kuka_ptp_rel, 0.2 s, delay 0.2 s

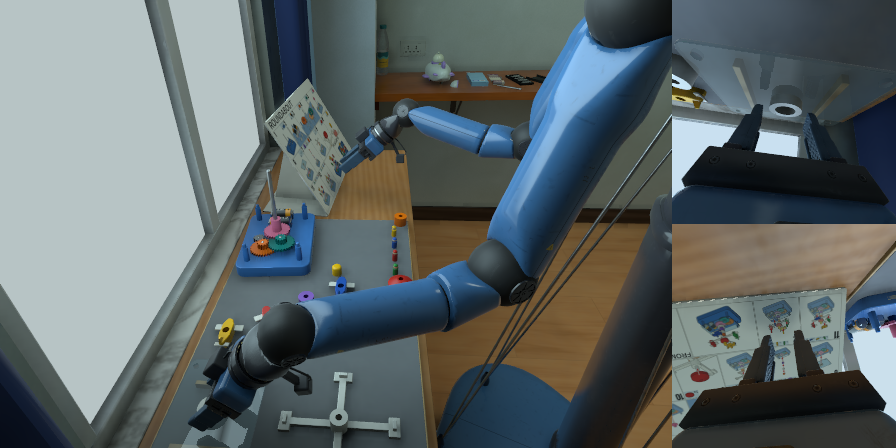R joints 3 10 91 26 -59 -35, 647 -166 968, 68 33 -66, -44 90 0, 30. L joints 47 12 85 20 -62 -32, 509 575 922, 61 20 -77, -32 95 0, 58. Torso joints 778. Base. Camera 132 819 1502, 41 -73 -55, -88 -47 -4

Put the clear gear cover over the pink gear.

L: PTP_REL {A1 0.16, A2 0.05, A3 -0.46, A4 0.45, A5 0.36, A6 -0.43}
L: GRIP(17.8)
